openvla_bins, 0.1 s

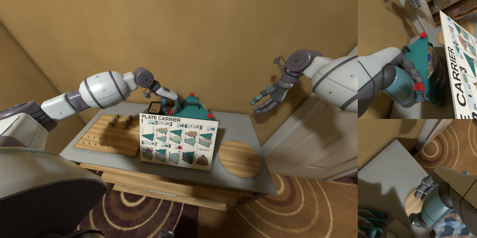R 422 -71 655, -71 55 44, 70 47 54, 44, tips 22 26 153, 30 90 154, 6 90 154. L -49 -51 729, 0 70 72, -96 20 -19, 20, tips 25 -34 153, 31 -75 155, 6 -74 154. Base. Head 22 46. Camera 708, 0 -70 -72

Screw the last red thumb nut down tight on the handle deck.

128 128 128 128 128 128 94 128 128 128 128 128 128 128 128 128 128 128 128 127 142 141 10 126 128 128 128 129 128 128 128 128 128 128 128 128 128
